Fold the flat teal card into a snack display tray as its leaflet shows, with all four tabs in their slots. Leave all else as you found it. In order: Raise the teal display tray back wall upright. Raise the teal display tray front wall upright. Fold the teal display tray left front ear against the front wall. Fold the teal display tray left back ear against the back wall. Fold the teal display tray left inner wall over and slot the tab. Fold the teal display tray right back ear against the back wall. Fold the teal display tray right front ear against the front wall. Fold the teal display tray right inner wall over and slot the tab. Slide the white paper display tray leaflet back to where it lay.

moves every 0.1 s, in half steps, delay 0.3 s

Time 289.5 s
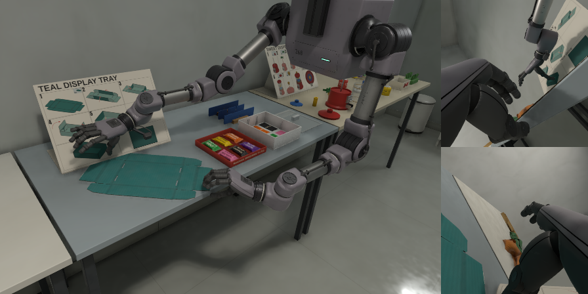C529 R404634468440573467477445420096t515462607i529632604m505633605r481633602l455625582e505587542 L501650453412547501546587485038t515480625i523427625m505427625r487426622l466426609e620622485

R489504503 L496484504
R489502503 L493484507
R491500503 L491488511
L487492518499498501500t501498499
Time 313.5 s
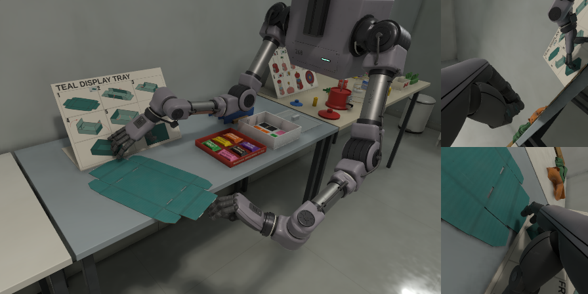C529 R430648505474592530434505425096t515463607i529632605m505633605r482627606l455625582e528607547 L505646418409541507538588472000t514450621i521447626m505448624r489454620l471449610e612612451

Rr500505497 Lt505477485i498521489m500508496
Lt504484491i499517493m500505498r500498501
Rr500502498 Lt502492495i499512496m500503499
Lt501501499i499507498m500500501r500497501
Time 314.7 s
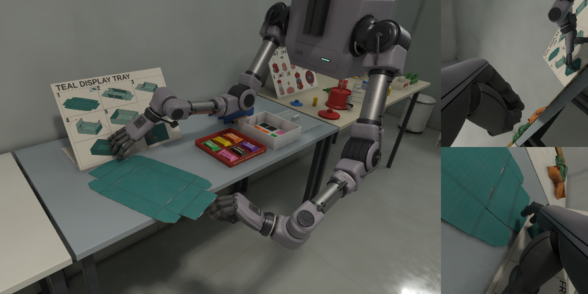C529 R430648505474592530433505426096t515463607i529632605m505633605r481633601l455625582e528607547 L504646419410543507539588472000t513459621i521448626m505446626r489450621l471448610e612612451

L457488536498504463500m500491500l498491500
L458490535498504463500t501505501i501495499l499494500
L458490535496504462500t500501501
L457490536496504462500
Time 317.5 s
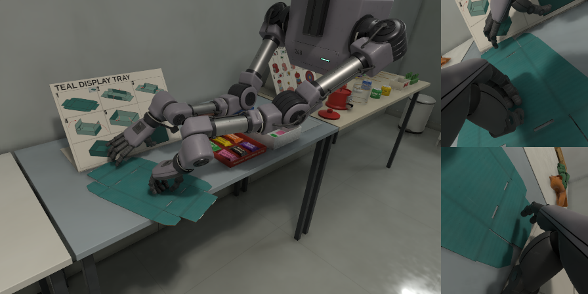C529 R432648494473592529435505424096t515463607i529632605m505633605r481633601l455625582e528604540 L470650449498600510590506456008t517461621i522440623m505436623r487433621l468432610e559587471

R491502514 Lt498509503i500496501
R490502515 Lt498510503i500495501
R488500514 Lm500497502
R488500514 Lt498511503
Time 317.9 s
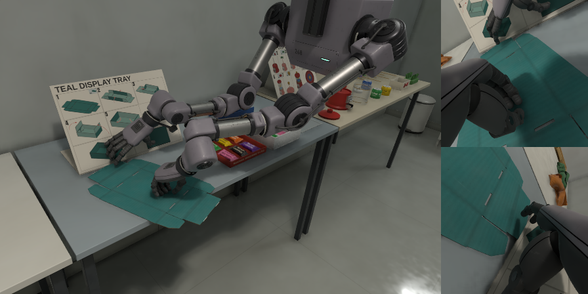C529 R430648496473592529435505424096t515463607i529632605m505633605r481633601l455625582e526604541 L471650447497599510590507456008t517461621i522439624m505437623r487433621l468432610e560588470

R490502515 L516528502
R487502521500502500500t499500500r500499501 Lt498510503
R484502524t498500500r500499502 Lt498508503i500499501m500499502
R481502524r500498502 Lt499505502i500502500
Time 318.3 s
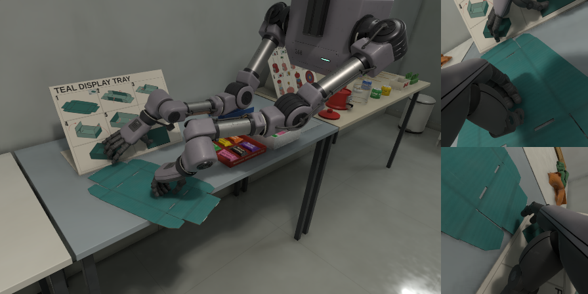C529 R427647498473592529436505424096t517462606i529632605m505633605r481634600l455625582e524603543 L471650447497599510590507456010t517461621i522436624m505436623r487433621l468432610e560588470

R483504522t497500500r500497503 L518530502t499502501i500505499m500502501
R485504522500504497500 Lt499503501
R485504522t496500500 Lt499505502i500502500m500502501
Rr500496503 Lt499507502
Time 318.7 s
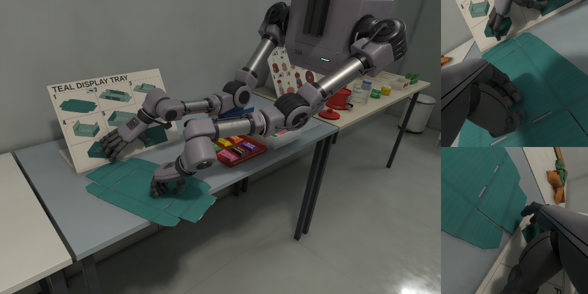C529 R424647501473592529436505424096t517462607i529632605m505633605r481635600l455625581e522603544 L471650447497599510589507456012t517461621i522435625m505433623r487433621l468432610e560588470

R497504514 Li500499501m500501502
Rt497500499r500495504l500500499 Lt498509503
hold
Lt498509502i500499500m500500501
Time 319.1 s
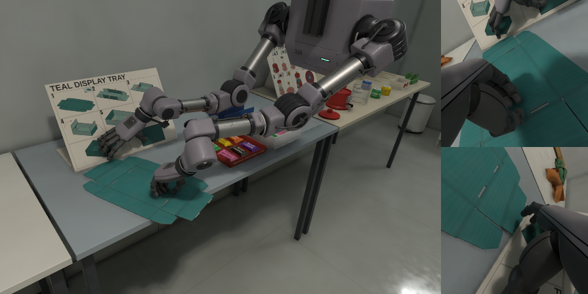C529 R422647502473592529435505424096t515462607i529632605m505633605r481635600l455625581e521602545 L471650447497599510589508456012t517462621i522436625m505434624r487433621l468432610e560588470

Rl500500499
Rr501495503 Lt498510503i500498500
Lt499508503i500500501
Lt499504502i500502500m500502501
Rt499500499 Lt499503501
Rt500500499 Lt499504502
Lt499506502i500501500
Rl500502497 Lt499507502
R498506513t500499499 Lt499508502i500499500m500501501
R493508515l499502496 Lt499509502
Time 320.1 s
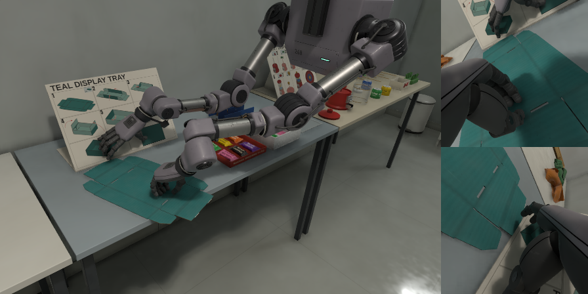C529 R422647503473592529435505424096t514463607i529632605m505633605r481633602l455623584e520603545 L471650447497599510589507456012t517462621i522436625m505433624r487433621l468432610e560588470

R487506518t500498499l499502495
R484506521t500499499r500497503l499503495 Lt499507502i500501500
R483506525l499503494 Lt499502501i500504499m500505500
R481506527l499503493 Lt499498500i500506499m500506500
R484506524r500497503l499502497 Lt499497500
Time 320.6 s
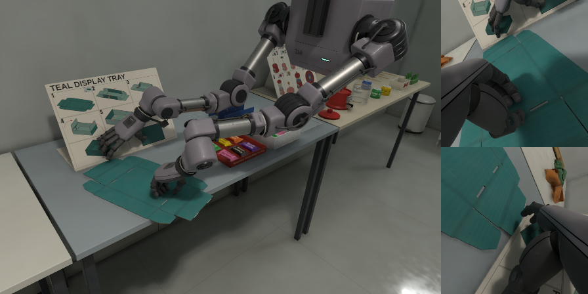C529 R421647503472592528436504423096t516462606i529632605m505633605r481632602l455624583e519602546 L471650447497599510589507456016t517463621i522434625m505431624r487433621l468432610e560588470

R485508520l500500499 Lt499500500
R485508520l500499501 Lt499503501i500503499
R487508521r500498503 Lt499506502i500502500m500503501r500503500l501503500
Rl500500501 Lt499508502i500502500m500503501r501508500l502508500
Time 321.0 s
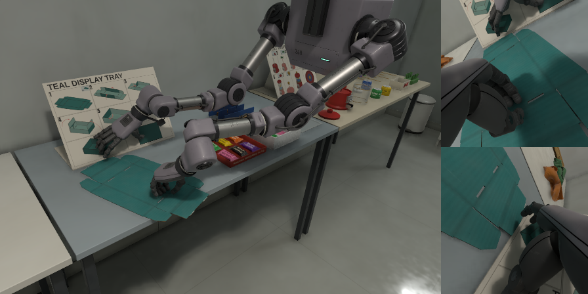C529 R417647505472592528436504423096t516462606i529632605m505633605r481633602l455626580e516601547 L471650447496599510589508456009t516459621i522436624m505435623r487433621l468432610e560588470

Rt498500499l500499501 Lt499509503i500499501
Rl500500501 Lt499510503
Rt497500499r500495503 Li500498500m500504501
Rl500499502 Lt499510503
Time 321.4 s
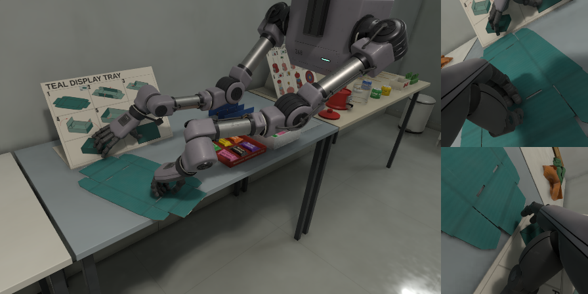C529 R416647506472592528436504423096t517462606i529632605m505633605r481634601l455626581e515600547 L471650447496599510589508456011t516461621i522437624m505433624r488438621l469437610e560588470

Rr501495504l500500501
Rt497500499 Lt499510503i500499501
Rr501494504 Lm500504501
Rr501494504l500501499 Lt499510503
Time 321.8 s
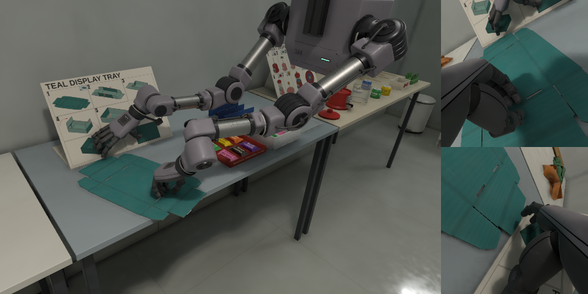C529 R415647506472592528436504423096t516462606i529632605m505633605r481634601l455625582e515600547 L471650447496599510589508456013t516462621i522436625m505432624r488441621l469440610e560588470

Rt497500499l500501498
Rr501494505
hold
Rr501493505l500501499
hold
Rl500501498
Rr501493505
Rl500501498
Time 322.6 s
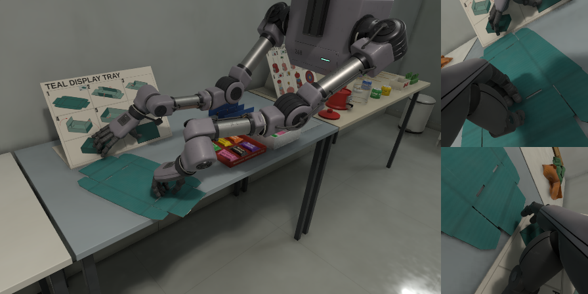C529 R415647506472592528436504423096t515462606i529632605m505633605r481634601l455625582e515600548 L470650447497599510589508456015t517463622i522435626m505432625r488441621l469440610e560588470

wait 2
Rl499502496
Rr501493505 Lt498510502
hold
Rt499500500r501493506l499503496
hold
Rl500501499
R500508514l500499501
Rr501493505
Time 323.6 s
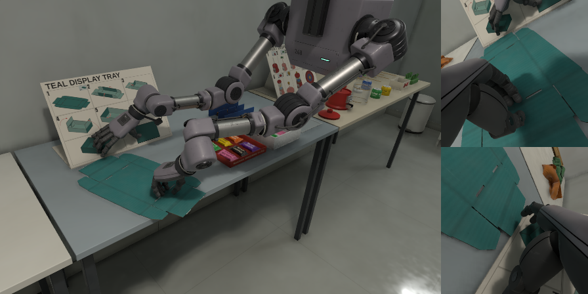C529 R415647506472592528436504423096t514462606i529632605m505633605r481633602l455626580e515600548 L470650447496599510589508456016t516464622i522435626m505431625r488441621l469440610e560588470

Rt500499500
hold
Rl500500501
Rt500499499
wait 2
Rr501493504
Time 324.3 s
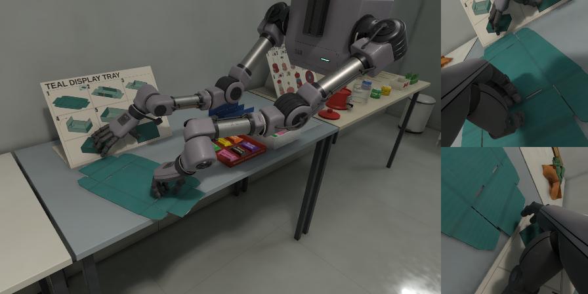C529 R415647507472592528436504423096t515462607i529632605m505633605r481633602l455625581e515600548 L470650447496599510589508456017t516465622i522435626m505431625r488441621l469440610e560588470

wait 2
R511508503501502496500 Li500499499m500505500r500499500l500499500
R524508493501496496500 L523530500502496493500t499512503i500496500m500501501r499493501l499494500
R533508485501492496500r500495504 L531518495509486489500t499516502i501491500m500495500r499486501l497486500
R534506478500490497500r500502500 L538504491517476483500t499517502i501490500m500492500r499490500l498488500
R532504478501488499500r499506497 L536488488520470483500t499518502m500490501r499490499l498491500
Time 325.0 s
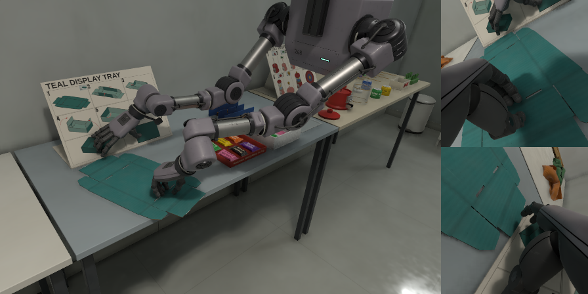C529 R416647506471592528438504422096t515462606i529632605m505633605r482628605l455625582e516601548 L470650447497599510590507457018t516466622i522434625m505431625r488439622l469438610e560588470

R526500478500488500500r499506496 L524476488520470486500t499514501m500493501r499494500l499495500
R524498479500488500500 L517472486520472489500t500505500m500498500r500495500
R523500481500488500500 L516478485520472489500t500499500m500501500r500498500
R516502488 L517484486520472486500
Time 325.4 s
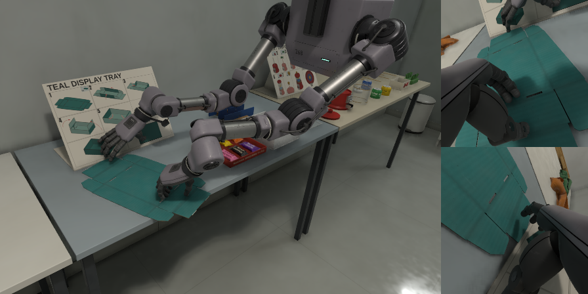C529 R423648501470592526445505416096t515462606i529632605m505633605r481632603l455625582e520603546 L477647445504597523597502476047t515485624i523424625m505422625r487425622l466424610e564593470

L517486486520472486500
L516486485520472489500
L516490485520472489500
L517494483519472488500
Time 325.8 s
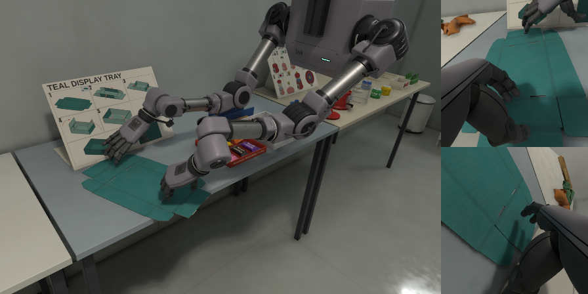C529 R426648499468592524450505414096t515462606i529632605m505633605r481633602l455625582e522604546 L481642443506592539600495497046t515484624i523424625m505423625r487423622l466423610e567595468

L517496483519472488500
L517494483520472489500
L516494482520472489500
L516496482519472488500
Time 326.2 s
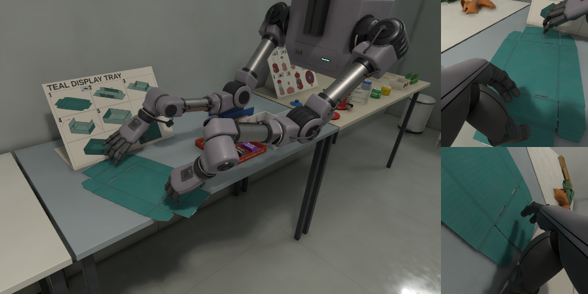C529 R426648499468592524450505414096t515462606i529632605m505633605r481633602l455625582e522604546 L484640439504585553597485517045t515484624i523424625m505423625r487423622l466423610e570597466

L516496482519472488500
L516498482521470488500
L516502479521470488500
L516504479520472489500
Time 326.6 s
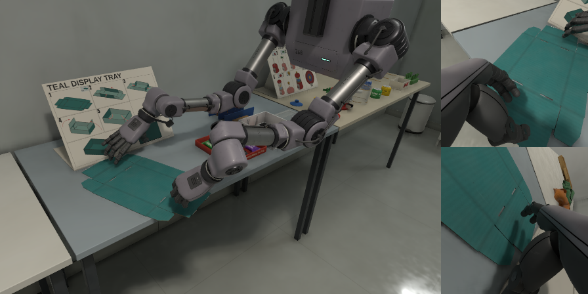C529 R426648499468592524450505414096t515462606i529632605m505633605r481633602l455625582e522604546 L487638436499576565590473534045t515484624i523424625m505423625r487423622l466423610e573599464

L515506480517472489500
L515508480519470488500
L512508483520470489500
L509508483520472489500
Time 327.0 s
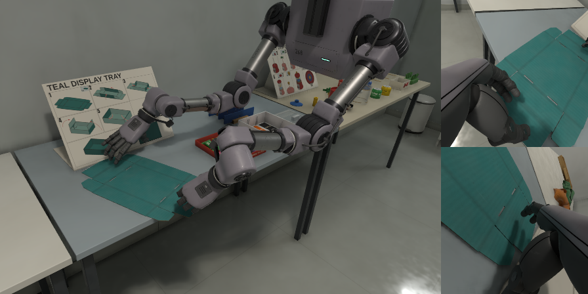C529 R426648499468592524450505414096t515462606i529632605m505633605r481633602l455625582e522604546 L491639432490566574578460547045t515484624i523424625m505423625r487423622l466423610e577601461

L509508486520472489500
L507510487520472489500
L507512487519472488500
L509514486519472488500
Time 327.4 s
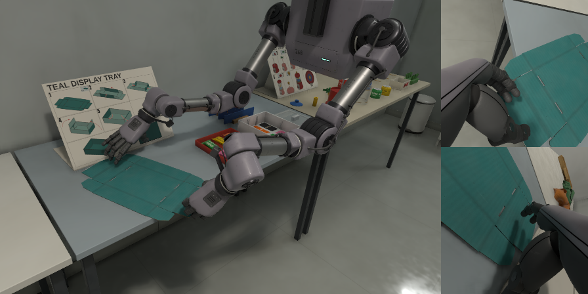C529 R426648499468592524450505414096t515462606i529632605m505633605r481633602l455625582e522604546 L492640429478556580563446556045t515484624i523424625m505423625r487423622l466423610e580602459

L507514485519472490500
L506516486519472490500
L506516489519470488500
L503516492519472488500
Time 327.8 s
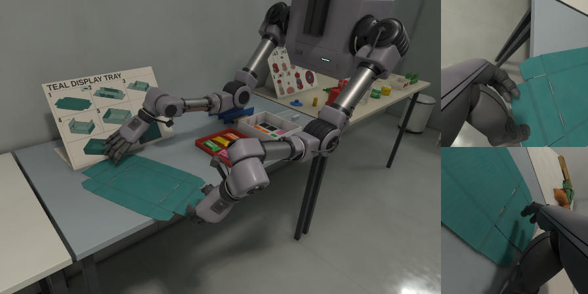C529 R426648499468592524450505414096t515462606i529632605m505633605r481633602l455625582e522604546 L493642426465546581545433558045t515484624i523424625m505423625r487423622l466423610e582603458

L502516493519472490500
L500516494519472490500
L500516494519472488500
L499514496519472488500
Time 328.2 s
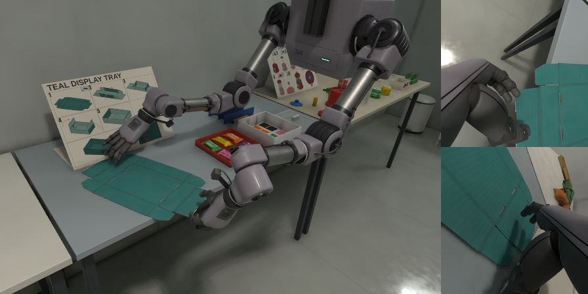C529 R426648499468592524450505414096t515462606i529632605m505633605r481633602l455625582e522604546 L494645424451538578527421556045t515484624i523424625m505423625r487423622l466423610e584604458

L497512497517472489500
L497514500519472490500
L497514503519470490500
L496514501519470490500
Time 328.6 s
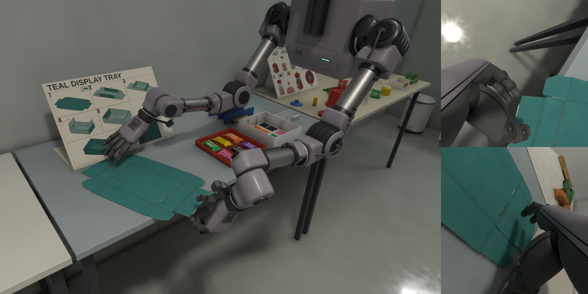C529 R426648499468592524450505414096t515462606i529632605m505633605r481633602l455625582e522604546 L493648422438533571508412548045t515484624i523424625m505423625r487423622l466423610e585605459

L494514503520472489500
L496514504519472488500
L496512504516474490500
L497508503509484495500
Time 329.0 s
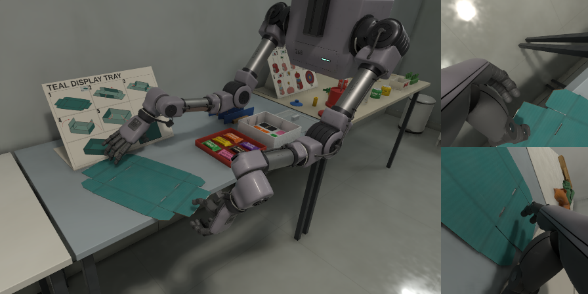C529 R426648499468592524450505414096t515462606i529632605m505633605r481633602l455625582e522604546 L492651422426528561492406534045t515484624i523424625m505423625r487423622l466423610e585606460

hold
L499500499500500500500
hold
hold
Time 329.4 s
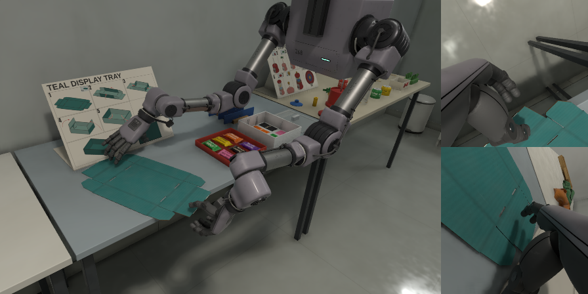C529 R426648499468592524450505414096t515462606i529632605m505633605r481633602l455625582e522604546 L491653423420528553484405526045t515484624i523424625m505423625r487423622l466423610e585606462

hold
hold
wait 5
L494500511500498500500t500498500i500501500m500502500r500502500l500499500
L488498522t500495500i500504500m500505500r500505500l500502499
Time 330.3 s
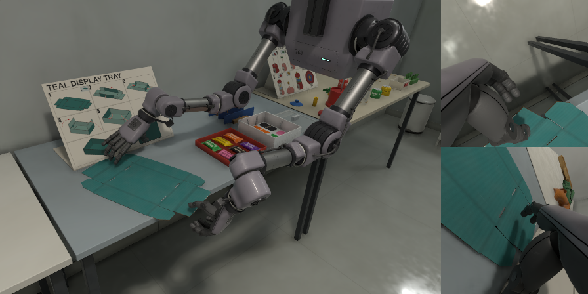C529 R426648499468592524450505414096t515462606i529632605m505633605r481633602l455625582e522604546 L491653423420528553484405526045t515484624i523424625m505423625r487423622l466423610e585606462

L484498529500496500500t500495500m500505500
L482500528t500495500i500504500m500505500r500505500l501503500
L484500527500496500500t500496500i500504500m500505500r500505500l501505500
L487498524t500496500i500504500m500505500r500505500l501505500
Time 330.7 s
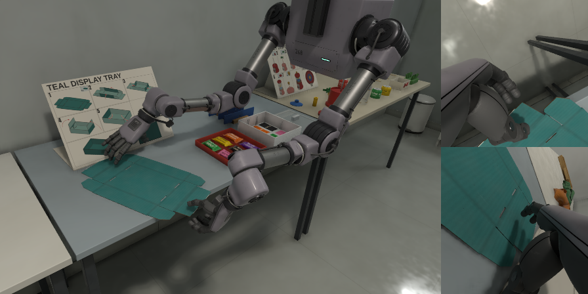C529 R426648499468592524450505414096t515462606i529632605m505633605r481633602l455625582e522604546 L488653426419528552484405525038t515480624i523427625m505427625r487427622l466425609e584607465

L491500514t500496500i500504500m500505500r500505500l501505500
Lt500496500i500504500m500505500r500505500l501505500
Lt500496500i500504500m500505500r500505500l501505500
Lt500496500i500504500m500505500r500505500l501505500
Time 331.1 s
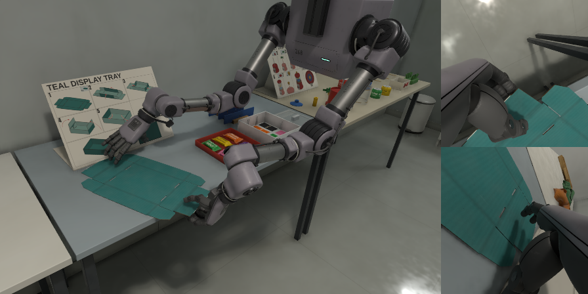C529 R426648499468592524450505414096t515462606i529632605m505633605r481633602l455625582e522604546 L486653431418528550483405525028t515475624i522432625m505434625r487433622l467430609e582608470

Lt500495500i500504500m500505500r500505500l501505500
Lt500496500i500504500m500505500r500505500l501504500
Lt500495500i500504500m500505500r500505500l501505500
Lt500495500i500504500m500505500r500505500l501505500
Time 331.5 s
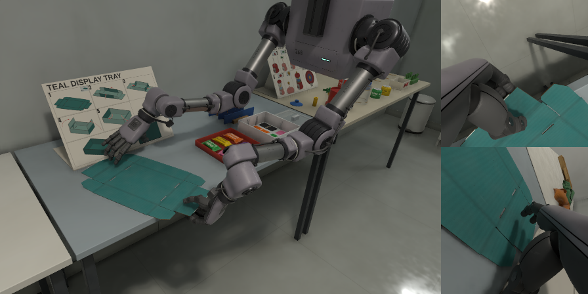C529 R426648499468592524450505414096t515462606i529632605m505633605r481633602l455625582e522604546 L485653431418528550483405525017t515470624i522437625m505440625r488439622l469437609e582607469

Lt500495500i500504500m500506500r500505500l501505500
Lt500495500i500504500m500505500r500505500l501505500
Lt500495500i500504500l501505500
Lt500495500i500505500
